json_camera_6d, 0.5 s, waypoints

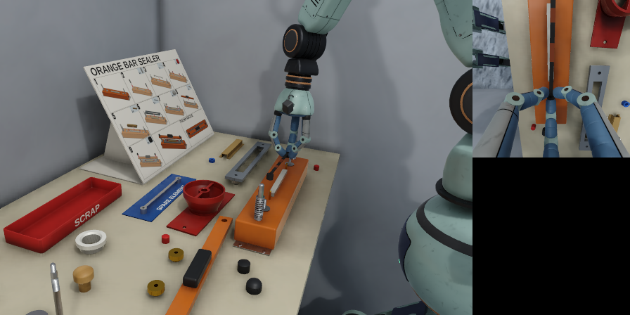R 124 -15 932, -11 96 25, -66 -26 71, 8, tips 0 -12 147, 10 6 146, -11 6 146. Base. Camera 437, 7 -92 -38
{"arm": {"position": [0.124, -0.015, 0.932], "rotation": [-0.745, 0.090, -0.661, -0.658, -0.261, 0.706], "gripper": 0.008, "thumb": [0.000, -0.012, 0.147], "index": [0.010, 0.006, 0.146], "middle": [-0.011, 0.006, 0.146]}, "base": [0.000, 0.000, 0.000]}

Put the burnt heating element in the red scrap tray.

{"arm": {"position": [0.037, -0.010, 0.910], "rotation": [-0.733, 0.087, -0.675, -0.669, -0.275, 0.691], "gripper": 0.000, "thumb": [0.000, -0.002, 0.142], "index": [-0.001, -0.001, 0.139], "middle": [-0.001, -0.002, 0.140]}, "base": [0.000, 0.000, 0.000]}
